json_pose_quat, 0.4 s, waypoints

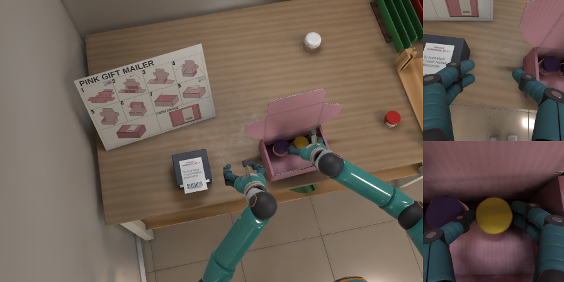R 629 -149 841, 59 -6 -81, -10 -99 0, 52, tips 0 -34 145, 12 34 146, -12 36 146. L 592 106 964, 67 -6 -74, -9 -100 0, 55, tips 0 37 146, 12 -35 146, -12 -36 146. Base. Camera 308 310 2146, 32 -12 -94, -35 -94 0
{"right": {"position": [0.629, -0.149, 0.841], "rotation": [0.014, 0.949, -0.049, 0.310], "gripper": 0.052, "thumb": [0.000, -0.034, 0.145], "index": [0.012, 0.034, 0.146], "middle": [-0.012, 0.036, 0.146]}, "left": {"position": [0.592, 0.106, 0.964], "rotation": [0.014, 0.932, -0.043, 0.359], "gripper": 0.055, "thumb": [0.000, 0.037, 0.146], "index": [0.012, -0.035, 0.146], "middle": [-0.012, -0.036, 0.146]}, "base": [0.000, 0.000, 0.000]}

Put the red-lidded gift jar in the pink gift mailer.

{"right": {"position": [0.624, -0.148, 0.867], "gripper": 0.054, "thumb": [0.000, -0.036, 0.145], "index": [0.012, 0.035, 0.147], "middle": [-0.012, 0.035, 0.146]}, "left": {"position": [0.592, 0.107, 0.965], "index": [0.012, -0.036, 0.147]}}
